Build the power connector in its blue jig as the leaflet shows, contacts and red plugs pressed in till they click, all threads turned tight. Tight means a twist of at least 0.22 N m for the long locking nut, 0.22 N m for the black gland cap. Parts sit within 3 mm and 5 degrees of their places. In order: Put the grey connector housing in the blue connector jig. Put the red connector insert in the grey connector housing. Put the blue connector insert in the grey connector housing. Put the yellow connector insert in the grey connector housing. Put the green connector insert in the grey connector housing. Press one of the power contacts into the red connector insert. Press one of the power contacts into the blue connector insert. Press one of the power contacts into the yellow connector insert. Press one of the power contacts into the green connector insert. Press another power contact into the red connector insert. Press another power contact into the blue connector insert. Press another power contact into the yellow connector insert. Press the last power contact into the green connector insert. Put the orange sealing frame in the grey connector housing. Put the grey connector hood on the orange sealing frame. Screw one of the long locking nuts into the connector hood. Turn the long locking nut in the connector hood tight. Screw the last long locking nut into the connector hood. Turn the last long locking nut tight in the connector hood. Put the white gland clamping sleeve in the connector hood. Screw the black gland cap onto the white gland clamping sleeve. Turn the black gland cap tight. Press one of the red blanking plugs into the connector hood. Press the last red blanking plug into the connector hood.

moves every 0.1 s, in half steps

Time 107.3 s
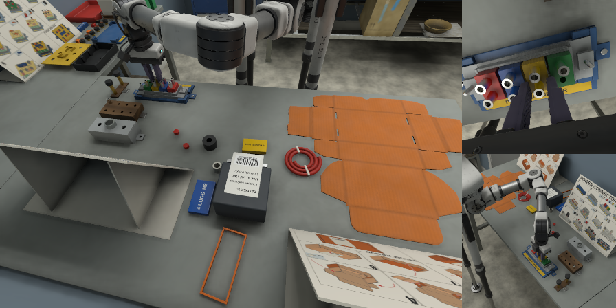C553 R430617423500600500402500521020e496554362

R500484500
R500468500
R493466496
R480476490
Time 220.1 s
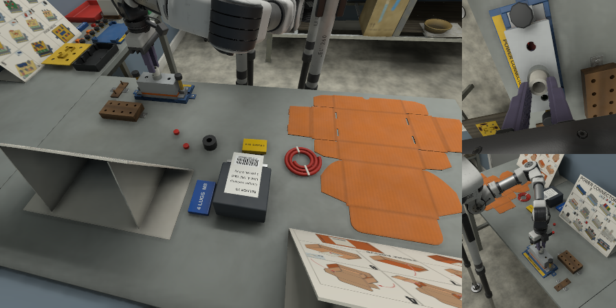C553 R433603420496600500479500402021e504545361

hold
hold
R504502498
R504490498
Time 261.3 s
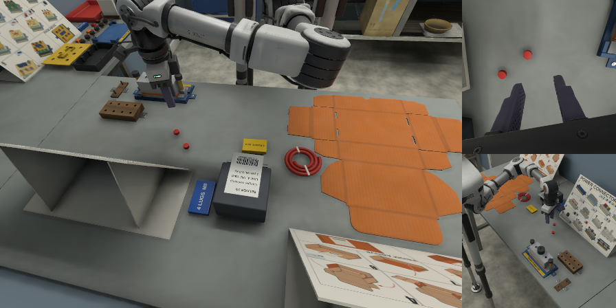C553 R457600373499600501483499599038e542559349

R545512407499478499500
R538526421499480499500
R528548442500486500500
R519564461500490500500
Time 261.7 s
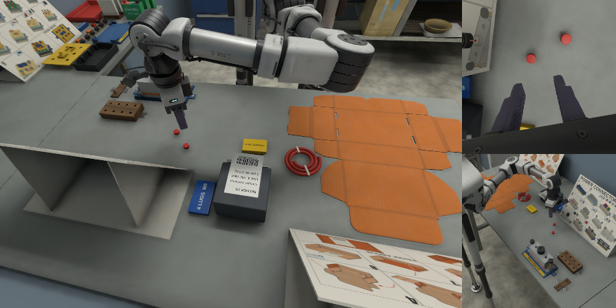C553 R465607358500600501471499596038e554562350

R509562481
R502546494
R500522500
R500508500
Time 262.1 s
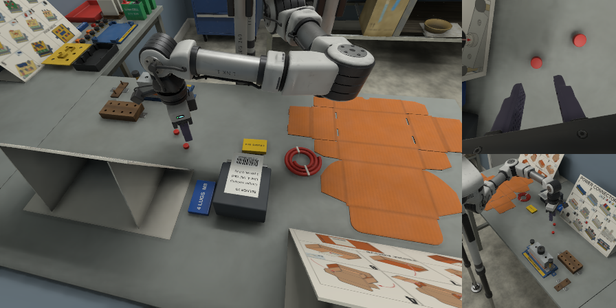C553 R466615356500600500470500595038e556567349

hold
hold
R493512499
R487526497
R483542495
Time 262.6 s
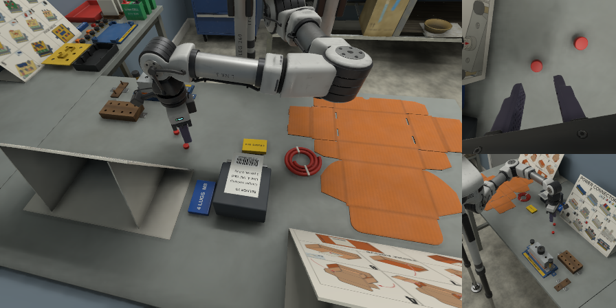C553 R465618356500600500470500595038e555568349

R484550494
R490546496
R494532498
R499516501
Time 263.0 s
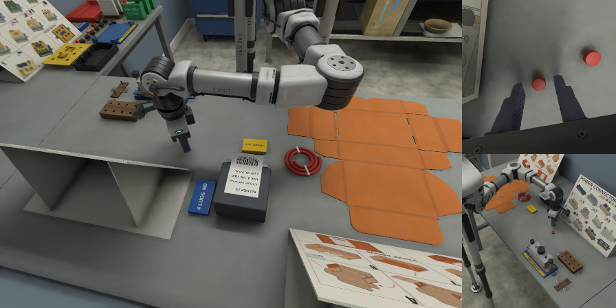C553 R463626355500600500470500595038e553573349

hold
R500500500
R500500500500500500462
R500500500
R500500500
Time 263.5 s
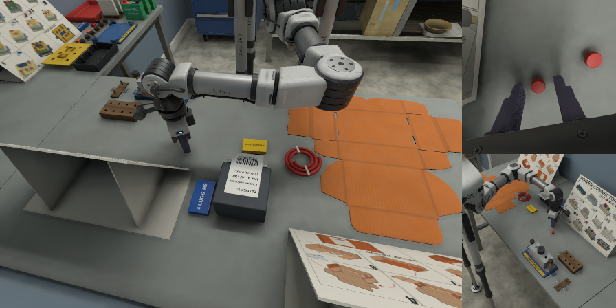C553 R462627355500600500470500595038e553573349

hold
hold
hold
hold
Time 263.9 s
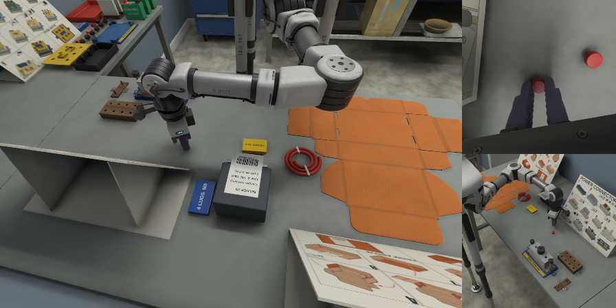C553 R462627355500600500470500595015e553573349

hold
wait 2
R500480500
R500458500
R500430500
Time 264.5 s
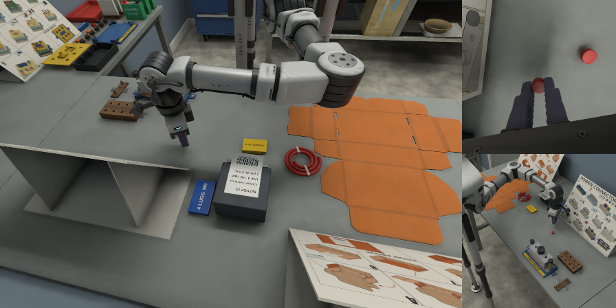C553 R462622355500600500470500595015e553571349

R500412503
R497400516500504500500
R492404533500508500500
R485426559500514500500
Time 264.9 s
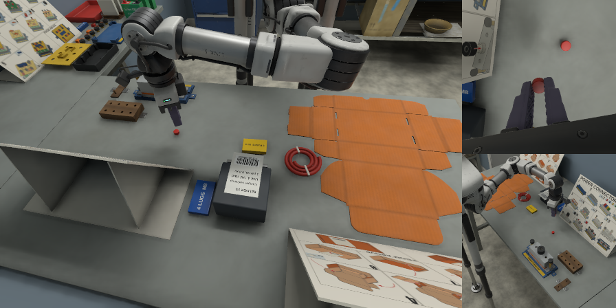C553 R461602360500600500473500596015e551561349

R479450581500518500500
R472476598500524500500
R470490610500526500500
R466500620501528499500
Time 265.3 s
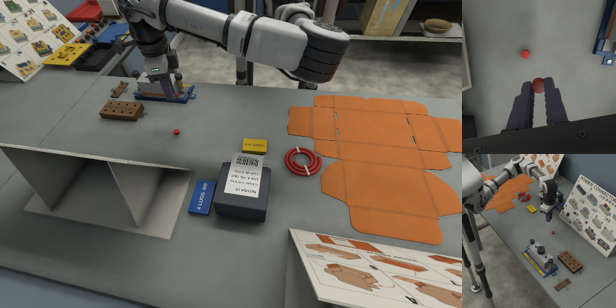C553 R455597380500600499490501599015e541556350

R465500624501530499500
R465500627500530500500
R468500624501530501500
R471502608501526501500
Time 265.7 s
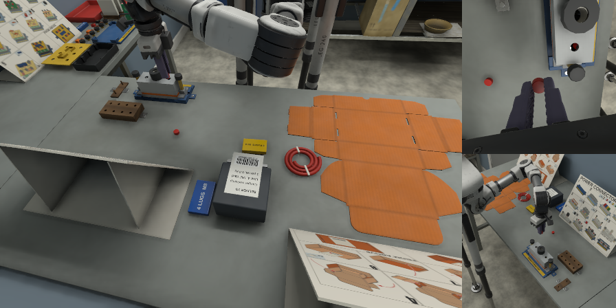C553 R447597405500600500511500599015e522553352

R476502588501522501500
R481508564500516500500
R488516543501510499500
R494524522501506499500
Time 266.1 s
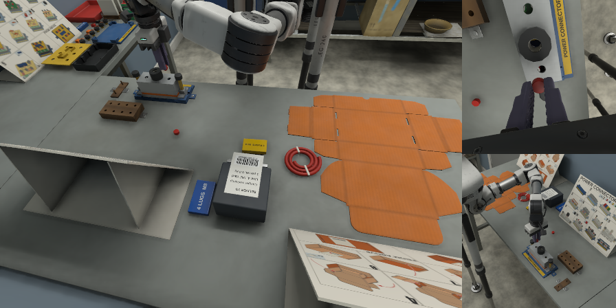C553 R444600417501600500521500598015e510553356

R498528509
R499520501
hold
hold
hold
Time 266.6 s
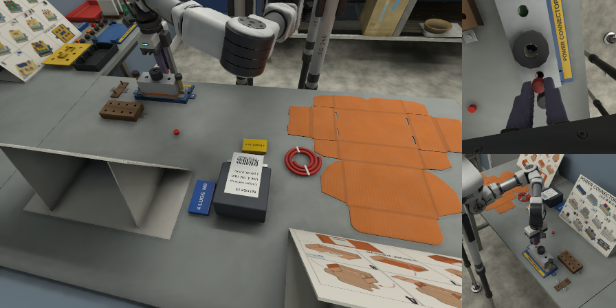C553 R443603418500600500522500598015e509555356

R500516500
R499530501
R500536503
R501530501
